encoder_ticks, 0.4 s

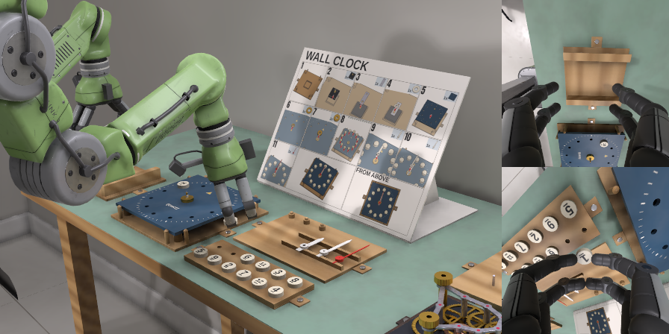R joints -15 -18 28 94 132 118 96, 429 -142 52, 17 -11 -98, 54 84 0, 17, tips 19 -18 131, 18 16 131, -18 7 127, -18 -8 127. L joints 17 4 4 107 115 153 -82, 425 305 94, 0 0 -100, 100 0 0, 80, tips 18 48 147, 18 -48 147, -18 -48 146, -18 48 146. Torso joints 820. Base. Camera -297 -1075 588, 59 73 -35, 76 -64 -6
1877,1846,2363,3117,3545,3395,3139,17,19,-18,131,18,16,131,-18,7,127,-18,-8,127,2244,2090,2092,3268,3361,3790,1121,80,18,48,147,18,-48,147,-18,-48,146,-18,48,146,820,0,0,2048

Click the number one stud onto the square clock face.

1773,2040,2322,2947,3534,3394,3243,2,19,-8,126,18,2,124,-18,3,125,-18,-3,125,2244,2089,2092,3270,3360,3791,1119,80,18,48,147,18,-48,147,-18,-48,146,-18,48,146,820,0,0,2048
